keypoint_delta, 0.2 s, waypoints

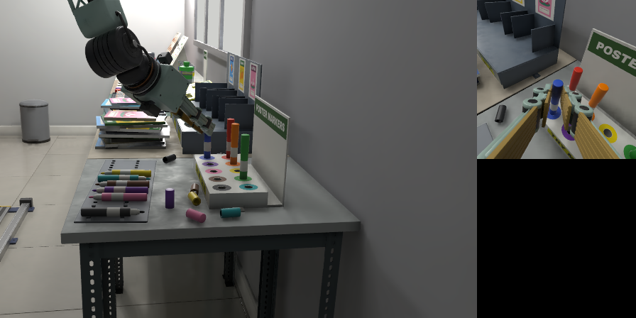R -80 261 1226, 50 56 66, 80 0 -60, 18. Base. Camera 388, 1 27 96, 100 -4 0

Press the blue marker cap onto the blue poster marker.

R500500501488502507511502490 B500500500
